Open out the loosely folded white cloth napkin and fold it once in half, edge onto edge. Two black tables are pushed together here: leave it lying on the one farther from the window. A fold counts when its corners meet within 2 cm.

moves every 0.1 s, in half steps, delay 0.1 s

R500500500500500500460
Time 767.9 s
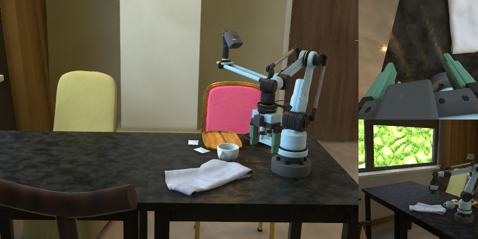C516 R579636646500600500442500582094

R493504508500508500460
R484510522500520500460
R471518540500538500500
R458526555500552500465
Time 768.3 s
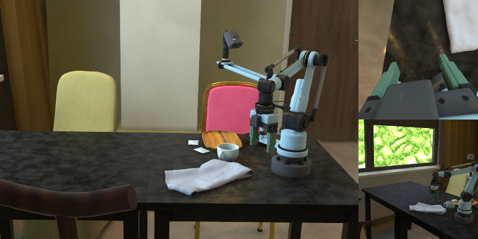C516 R576638651500600500454500589065

R450530566500560500500
R448532569500564500500
R447532572500566500500
R446532570503566501500
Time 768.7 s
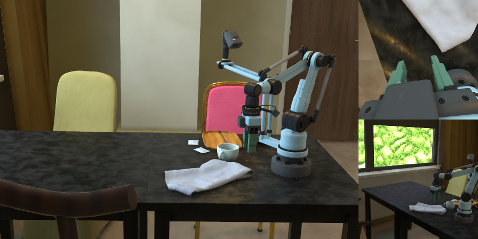C516 R567643663500600499491501600045

R446532570503566501500
R446532570501566502500
R446532570500566500500
R446532570500566500500
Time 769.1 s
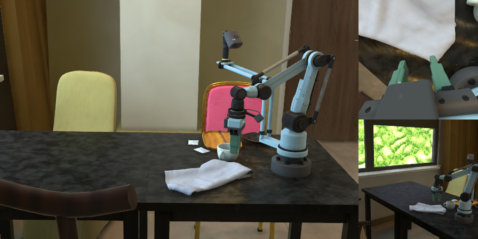C516 R556650677500600499537501593045

R448532569503566501500
R447532572503566501500
R446532570502564499500
R448530566500562500500
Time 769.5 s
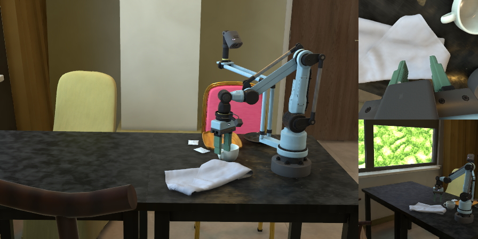C516 R544657693501600500579500562045

R456526556501554502500
R466520544501542502500
R480512526501524502500
hold
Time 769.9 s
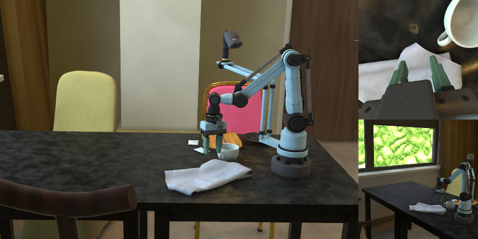C516 R537662702500600500593500536045

R499500503502502499500
hold
hold
R499518498
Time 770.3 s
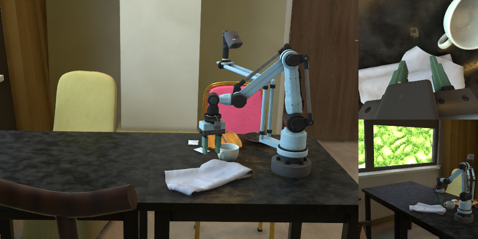C516 R536662703500600500594500534045

R498538496
R498554496
R500558496
R501550497
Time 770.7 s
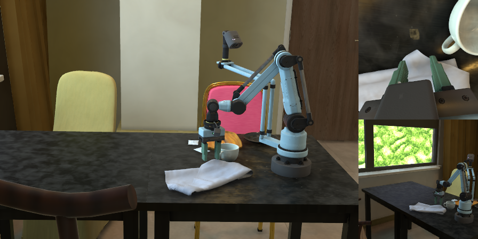C516 R536670702500600500594500534045

R499536498
R500526500
R500520500
hold
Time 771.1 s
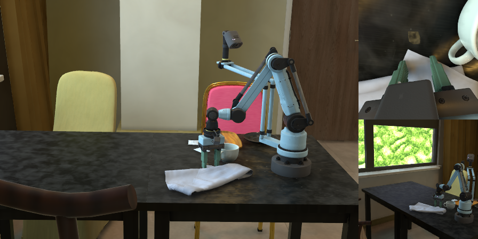C516 R536678702500600500594500534045

R500504500
R500504500500500500490
R500504500500500500490
R500504500500500500490
hold
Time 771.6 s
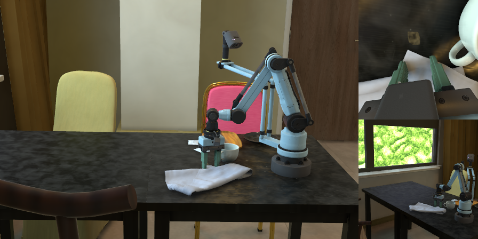C516 R536678702500600500594500534045

hold
R500504500500500500490
R500504500500500500490
R500504500500500500490
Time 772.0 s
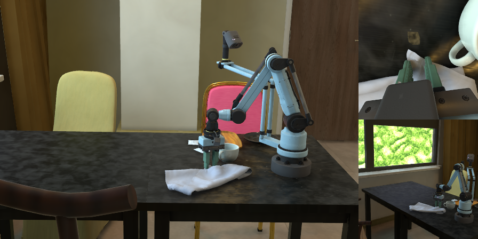C516 R536678702500600500594500534025

R500504500500500500490
R500504500500500500490
R498504501500500500490
hold
R500504500500500500493
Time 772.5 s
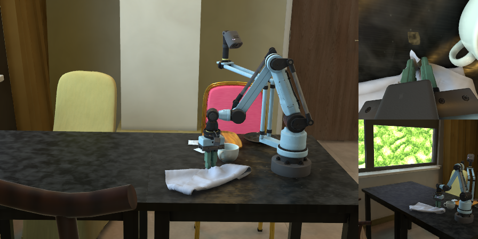C516 R536678702500600500594500534015

R500504500500500500493
R500504500500500500495
hold
hold
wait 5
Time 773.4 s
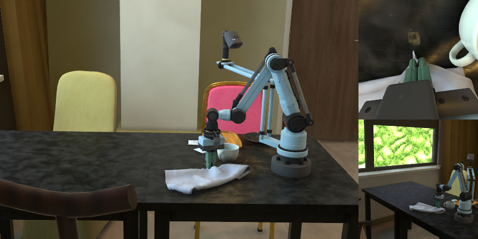C516 R536678702500600500594500534006

hold
hold
R499498498
R500484496
R501466493
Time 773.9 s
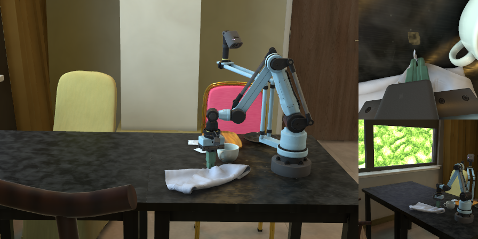C516 R536677702500600500594500534002

R500446491
R501436488
R500434487
R501442488
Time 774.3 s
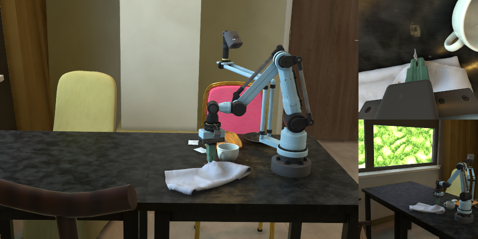C516 R536666700500600500594500534002

R500454491
R500472496
R499488498
hold
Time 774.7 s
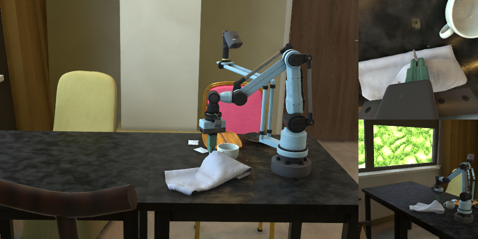C516 R536658698500600500594500535002

hold
hold
R497480495499500503500
R495456489
R488428481497500508500
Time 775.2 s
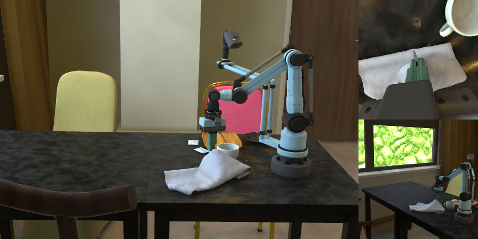C516 R536655698499600500594501534002

R486406476496500511500
R483386471496500511500
R482376469496500511500
R481372471496500513500
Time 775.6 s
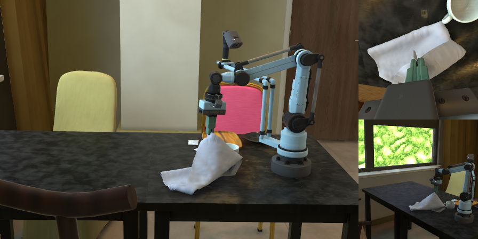C516 R533635693493600498594508534002

R480372474497500515500
R479370477495500521500
R478370480492500529500
R478370484487500540500
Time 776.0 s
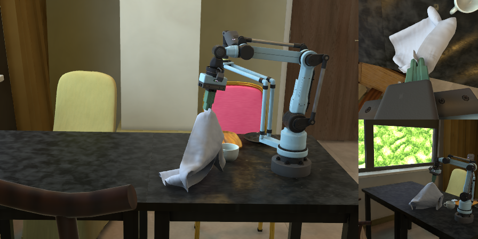C516 R529609688481598495592520534002

R478370487484500548500
R478370491484500553500
R477370494485500555500
R477368494485500555500
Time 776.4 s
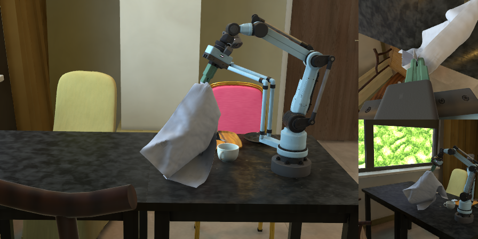C516 R525583685451586485580551531002

R476368488485500555500
R480380465486502547500
R489398438487502536500
R498436407489504514500
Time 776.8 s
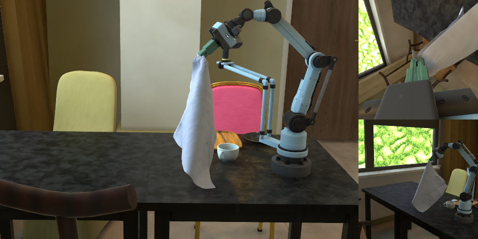C516 R521558680425563479559577524002

R505474385493506495500
R512504373495506487500
R515520371494506483500
R518528372494508483500
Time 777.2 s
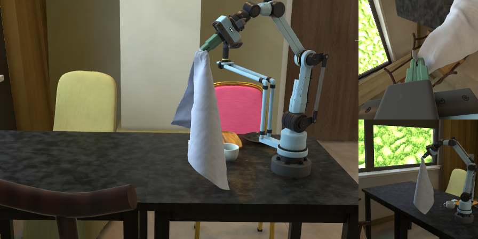C516 R523553657426564479562577518002

R519532374495508482500
R518534372496506488500
R517538375
R518540376499498503500
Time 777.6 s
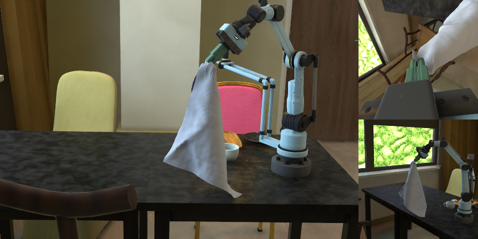C516 R526560631432571481569571513002

R518544376500496509500
R517550379501496511500
R515556385501496511500
R513568393501496511500
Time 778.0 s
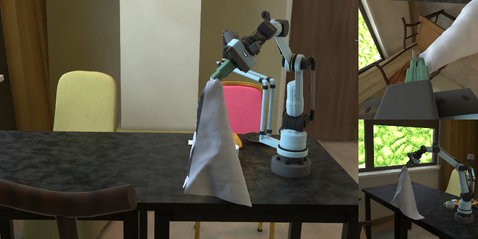C516 R530569606428567480565575515002

R509582403500496509500
R504598419500498500500
R501610435500500491500
R498618452497504481500
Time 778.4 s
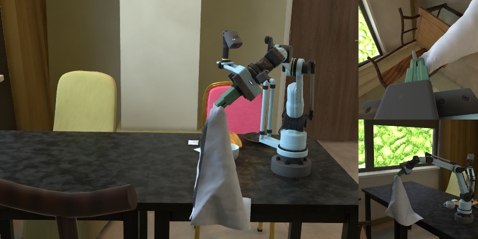C516 R531590586427565479563576516002

R496624466499508476500
R491628478500510473500
R490630485499510471500
R489630492497508472500
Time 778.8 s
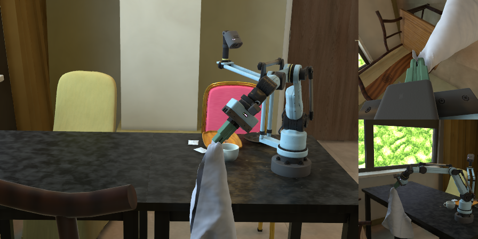C516 R530616581438577483576564511002

R490630494500510473500
R489628492500510473500
R489628492502510472500
R490620494501510475500
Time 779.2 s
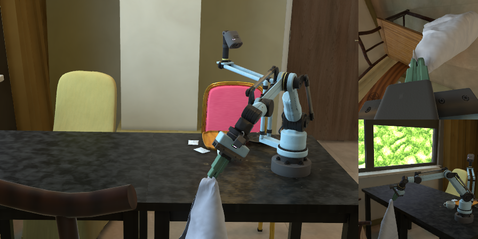C516 R528640579451586486586551506002

R490612494502510477500
R493586495501508484500
R496560496501506488500
R499530498
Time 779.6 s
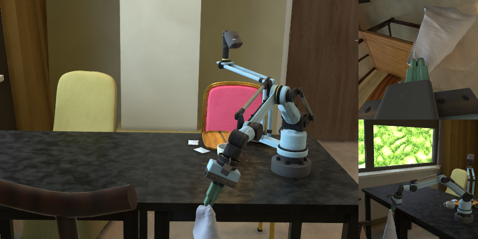C516 R526662578463592489593537501002

R500510500
hold
hold
hold
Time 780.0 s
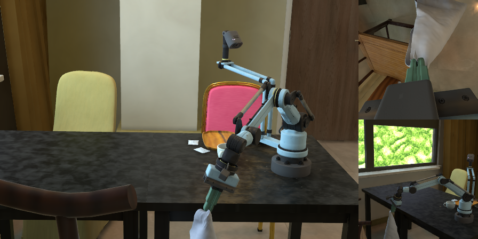C516 R526663578464593489593537500002

hold
hold
hold
hold
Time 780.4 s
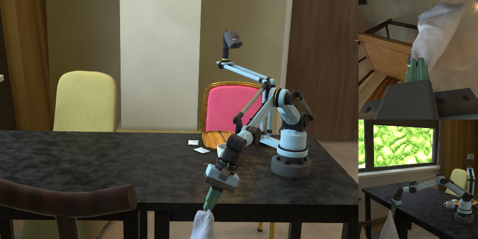C516 R526663578464593489593537500002

hold
hold
hold
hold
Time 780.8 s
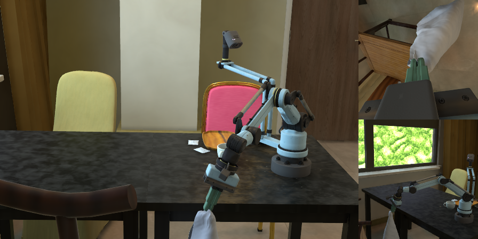C516 R526663578464593489593537500002

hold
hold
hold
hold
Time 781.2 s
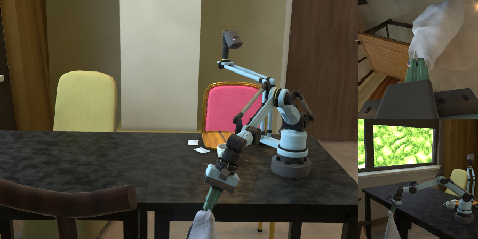C516 R526663578463593489593537500002

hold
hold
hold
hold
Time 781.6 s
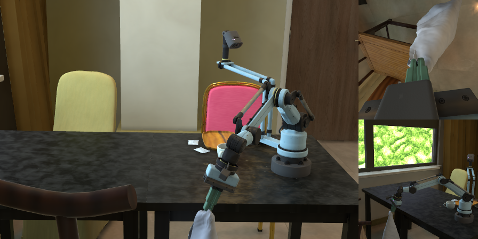C516 R526663578464593489593537500002

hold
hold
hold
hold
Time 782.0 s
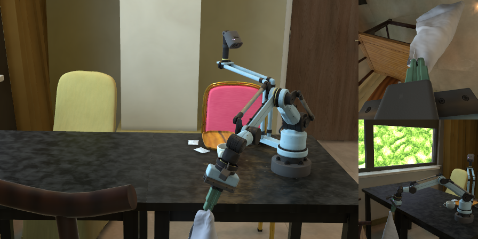C516 R526663578464593489593537500002

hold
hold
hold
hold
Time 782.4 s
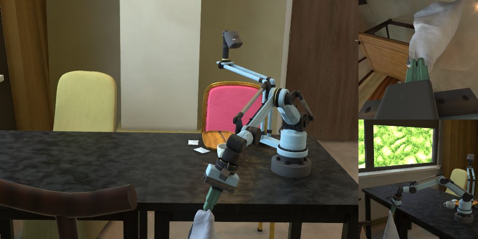C516 R526663578464593489593537500002

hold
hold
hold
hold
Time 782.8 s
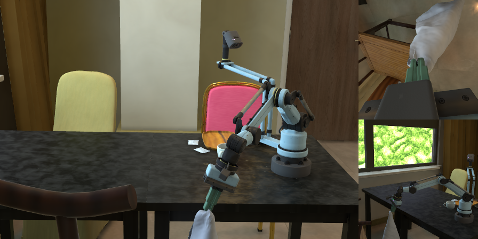C516 R526663578464593489593537500002

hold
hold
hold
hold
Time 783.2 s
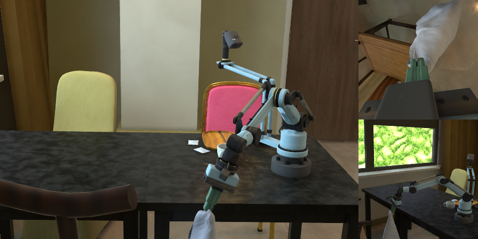C516 R526663578464593489593537500002

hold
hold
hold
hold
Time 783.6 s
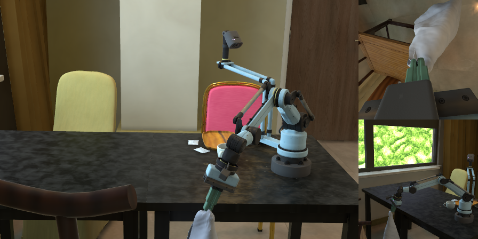C516 R526663578464593489593537500002

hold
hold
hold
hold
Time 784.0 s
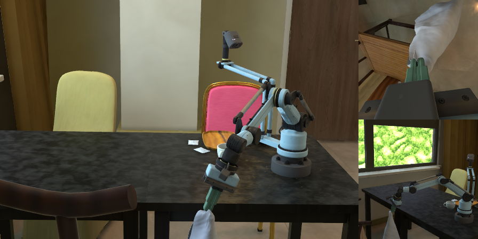C516 R526663578464593489593537500002

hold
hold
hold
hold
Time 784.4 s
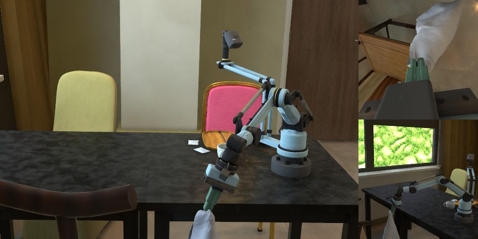C516 R526663578464593489593537500002

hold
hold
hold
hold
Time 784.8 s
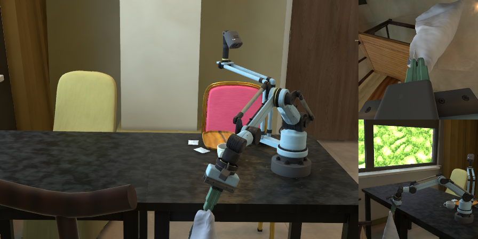C516 R526663578464593489593537500002

R497502520502500495500
R492506542503500492500
R486510565504500489500
R483512581506500486500
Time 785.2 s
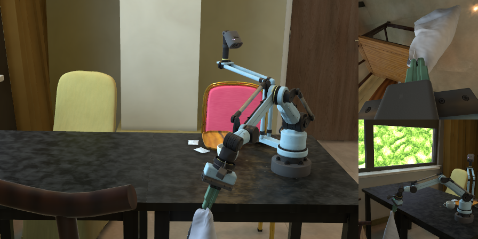C516 R525664585468594491595533501002

R483514590508502485500
R482514592508502485500
R484514591508500485500
R484514591506500486500
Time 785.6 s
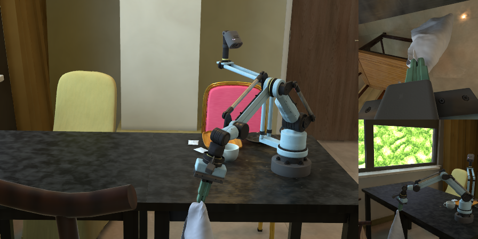C516 R521667604478597496597522502002

R486512592506500486500
R491510592506500486500
R498508598504498487500
R506506600503498487500
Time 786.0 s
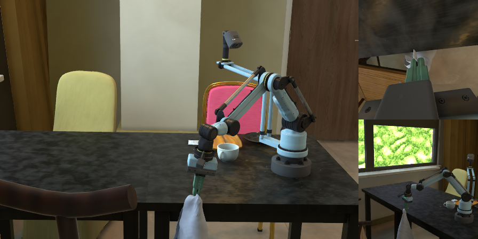C516 R519669620486599499599514503002

R510504600503496487500
R513504601503496487500
R511502602501496488500
R505500603502496490500
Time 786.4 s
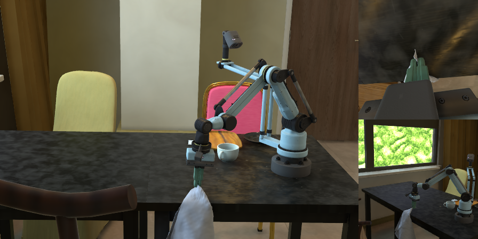C516 R521670644495600499600505506002

R498500606503496492500
R492502607502494495500
R485502611501494497500
R479500614501494497500
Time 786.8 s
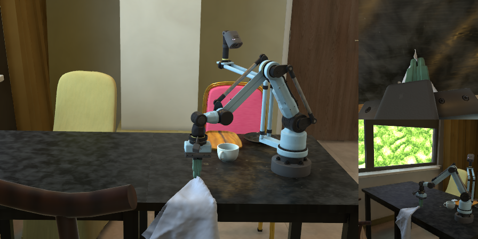C516 R520670663499600500600501509002

R475500614502492499500
R472500613502492499500
R469500612501492502500
R470500614500492500500
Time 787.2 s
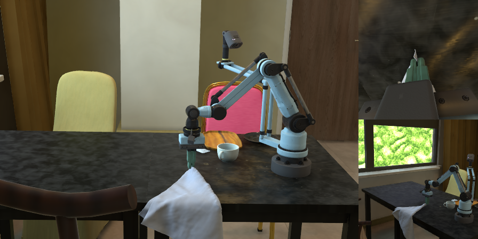C516 R514670689500600500599500515002

R470500614500492500500
R472500613502494499500
R472502608503494501500
R475506600503494501500
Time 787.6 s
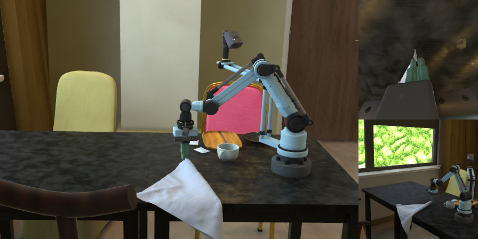C516 R509671712501600500598500520002

R475512593501494502500
R477516588500494500500
R482516570500494500500
R487514549
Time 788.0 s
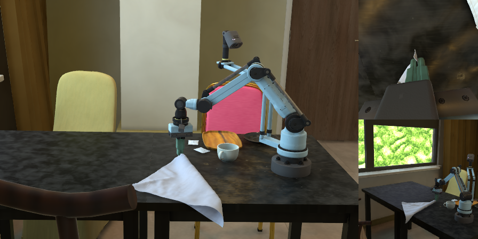C516 R504673728500600499597500523002

R493508526
hold
hold
hold
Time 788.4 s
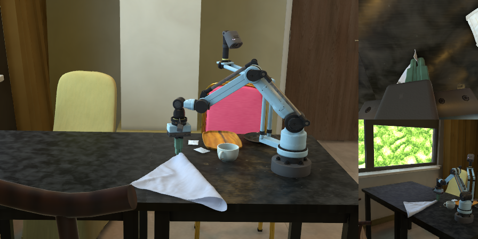C516 R503674733500600500597500524002

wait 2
R500498500500500500540
R500496500500500500540
R500494500500500500540
R500492500500498500540
